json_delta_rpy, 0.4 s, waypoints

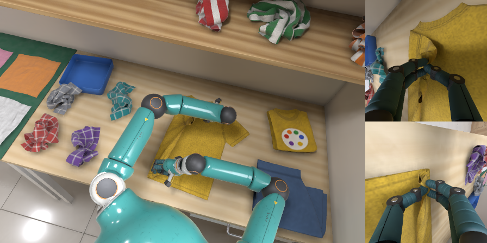R 299 186 821, -16 61 -78, -17 76 63, 0, tips 0 -5 142, 12 7 144, -12 8 144. L 637 190 832, 22 64 -74, 16 -77 -62, 0, tips 0 4 142, 12 -5 144, -12 -6 145. Base. Camera -13 -64 1842, 48 24 -84, 53 -85 6

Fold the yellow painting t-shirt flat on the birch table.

{"right": {"position": {"x": 0.4, "y": -1.8, "z": -3.6}, "rotation": {"roll": 0.9, "pitch": 0.3, "yaw": 0.0}, "thumb": {"thumb_x": 0.0, "thumb_y": 19.4, "thumb_z": -12.3}, "index": {"index_x": 0.0, "index_y": -17.8, "index_z": -9.1}, "middle": {"middle_x": 0.0, "middle_y": -17.9, "middle_z": -9.1}}, "left": {"position": {"x": 1.6, "y": -9.7, "z": -13.8}, "rotation": {"roll": 1.8, "pitch": -0.1, "yaw": -0.5}, "thumb": {"thumb_x": 0.0, "thumb_y": -21.0, "thumb_z": -13.2}, "index": {"index_x": 0.0, "index_y": 17.0, "index_z": -9.2}, "middle": {"middle_x": 0.0, "middle_y": 17.7, "middle_z": -9.2}}}
